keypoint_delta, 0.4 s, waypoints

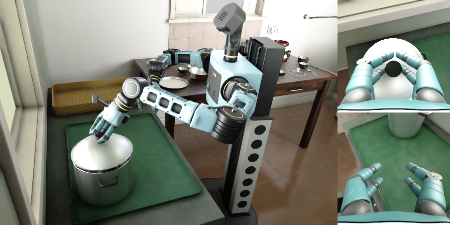R -73 615 1131, -13 67 -73, -98 0 18, 50, tips 19 -33 131, 19 33 131, -19 33 131, -19 -33 131. L -225 527 775, -62 79 -5, -9 0 100, 2, tips 19 11 128, 19 -6 126, -19 -20 130, -19 20 131. Base. Camera 767, 2 49 87, 100 -4 0

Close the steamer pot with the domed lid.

R500500500496500501505500499t500500500i500499501m500499499r500500500 L499503502500501495500501504t500496498i500506497m500520493r500480492 B500500499
